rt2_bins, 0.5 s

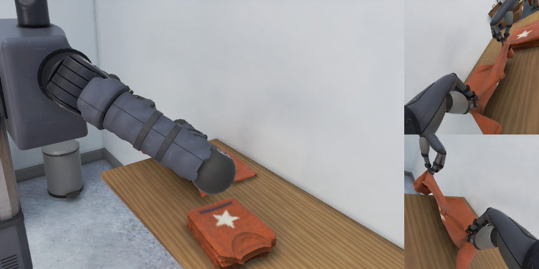R 479 -80 172, 23 16 -96, 79 54 28, 0, tips 14 40 125, 22 52 126, 4 51 126, -13 47 121, -28 49 109. L 481 205 174, 21 -18 -96, -71 64 -28, 0, tips 15 -38 126, 21 -51 126, 4 -46 125, -13 -47 121, -28 -49 109. Base. Camera -174 -947 769, 57 70 -43, 79 -60 6

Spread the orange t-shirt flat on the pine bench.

0 114 127 114 126 131 128 254 128 128 128 128 128 128 128 128 128 128 128 128 128 128 128 114 126 114 131 132 130 255 128 128 128 128 128 128 128 128 128 128 128 128 128 128 128 128 128 128
